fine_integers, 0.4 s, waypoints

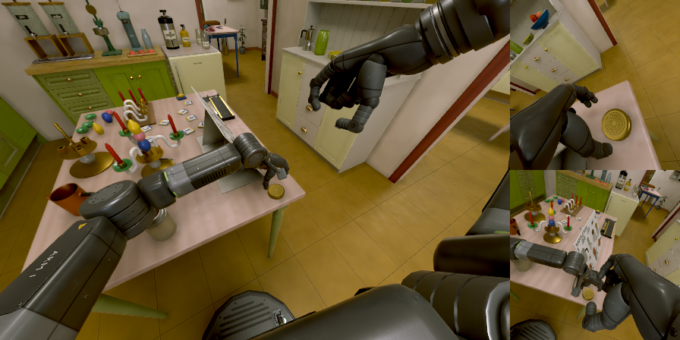R 295 -213 392, -3 34 -94, 99 10 0, 28, tips 16 17 107, 16 77 107, 6 43 75, -10 41 66, -21 39 60. L 450 -216 64, 1 -2 -100, -44 90 -2, 77, tips 15 -1 124, 24 -93 126, 6 -93 125, -10 -40 66, -21 -39 60. Base. Camera 82 -27 541, 66 -20 -72, -29 -96 1
29519,-21295,39239,-19148,-21255,-3422,2827,1563,1674,10680,1614,7664,10749,599,4337,7455,-960,4058,6581,-2101,3893,5971,44982,-21608,6352,-7072,30569,-372,7733,1536,-74,12412,2382,-9315,12552,601,-9299,12528,-988,-4030,6643,-2095,-3862,5985,0,0,0

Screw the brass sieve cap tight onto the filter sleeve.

29537,-21293,39235,-19145,-21251,-3424,2777,1525,1750,10672,1617,7669,10744,600,4338,7466,-962,4061,6579,-2078,3888,5978,43699,-22218,1305,-7055,30500,-420,7722,1534,-69,12409,2367,-9253,12553,607,-9256,12529,-976,-4047,6594,-2147,-3855,5963,0,20,1
